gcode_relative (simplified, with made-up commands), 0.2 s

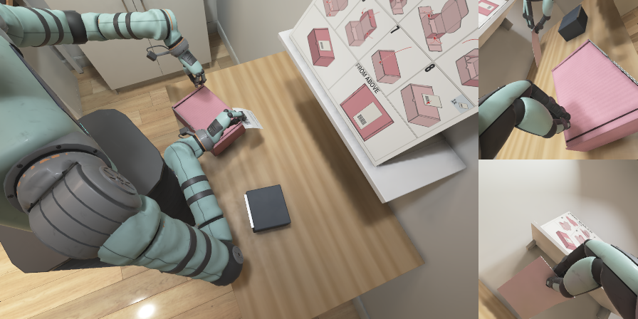R 413 -159 928, 84 -14 -53, 52 -8 85, 0, tips 13 34 103, 17 42 105, 3 41 105. L 431 76 862, 0 0 -100, -25 97 0, 0, tips 12 -33 104, 18 -40 105, 3 -40 105. Base. Camera 147 -422 1506, 27 27 -92, 72 -70 1

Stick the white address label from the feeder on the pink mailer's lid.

T1 G91 G1 X-11.5 Y46.2 Z-0.1 A0.0 B0.0 C3.3 S0.0
T2 G91 G1 X-0.3 Y0.2 Z0.3
